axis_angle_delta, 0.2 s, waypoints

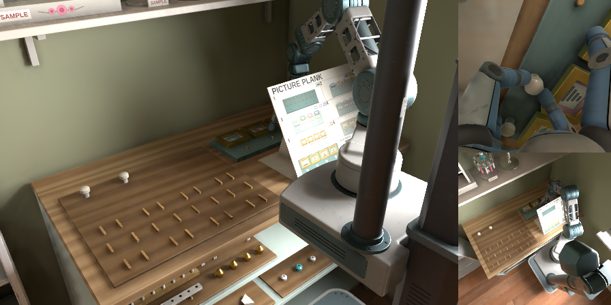R 546 -266 48, 0 0 -100, 95 -31 1, 20, tips 0 -20 155, 97 0 156, 0 19 154, -98 0 156. Base. Camera -375 693 645, 72 -51 -48, -59 -80 -4

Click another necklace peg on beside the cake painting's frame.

position: 0.0 0.0 0.0; rotation: 0.36 0.93 0.00 0.3; gripper: 0.7; thumb: 0.0 0.2 -0.1; index: 0.0 0.0 0.0; middle: 0.0 -0.5 -0.3; ring: 0.0 0.0 0.0
base: 0.0 0.0 0.0
